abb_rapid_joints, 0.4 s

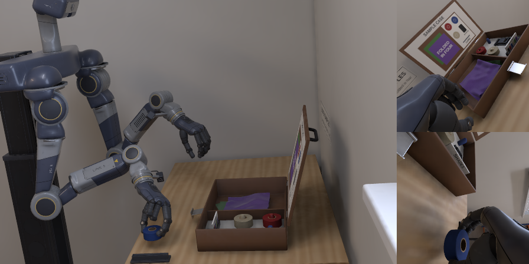R joints -26 -7 11 113 -46 -90 27, 368 -296 49, -20 -46 -86, 87 -48 6, 49, tips 15 12 124, 24 76 125, 6 76 125, -10 42 57, -22 41 51. L joints -3 16 -12 117 14 -87 -9, 462 59 163, 15 -9 -99, -85 50 -17, 20, tips 15 -29 124, 21 -65 125, 4 -64 125, -12 -65 121, -27 -67 109. Torso joints 603. Base. Camera 734 -1657 696, -14 96 -25, 99 12 -10
T_ROB_R: MoveAbsJ [-25.7,-6.8,11.2,112.6,-45.8,-90.1,27.4], vmax, fine, tool0;
T_ROB_R: g_MoveTo 49.2;
T_ROB_R: Set_thumb [15.3,11.7,124.3];
T_ROB_R: Set_index [23.7,75.9,125.4];
T_ROB_R: Set_middle [6.3,75.9,125.3];
T_ROB_R: Set_ring [-9.8,41.5,56.8];
T_ROB_R: Set_little [-21.9,41.3,51.0];
T_ROB_L: MoveAbsJ [-3.5,16.0,-11.5,117.1,13.7,-86.7,-9.3], vmax, fine, tool0;
T_ROB_L: g_MoveTo 20.5;
T_ROB_L: Set_thumb [15.4,-29.0,124.3];
T_ROB_L: Set_index [20.8,-64.7,125.2];
T_ROB_L: Set_middle [4.4,-64.2,125.0];
T_ROB_L: Set_ring [-12.1,-64.9,121.2];
T_ROB_L: Set_little [-27.5,-67.0,109.2];
Set_torso [603.3];
Set_base [0.0,0.0,0.0];

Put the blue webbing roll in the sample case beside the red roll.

T_ROB_R: MoveAbsJ [-20.8,4.4,16.5,115.8,-32.6,-81.0,-5.0], vmax, fine, tool0;
T_ROB_R: g_MoveTo 34.8;
T_ROB_R: Set_thumb [16.2,30.2,121.7];
T_ROB_R: Set_index [22.7,67.1,124.6];
T_ROB_R: Set_middle [6.3,67.4,123.2];
T_ROB_R: Set_ring [-9.9,41.6,56.7];
T_ROB_R: Set_little [-21.5,41.3,50.7];
T_ROB_L: g_MoveTo 20.6;
T_ROB_L: Set_thumb [15.4,-28.2,124.5];
T_ROB_L: Set_index [20.6,-65.1,125.2];
T_ROB_L: Set_little [-27.4,-67.0,109.2];
Set_base [0.0,0.1,0.0];
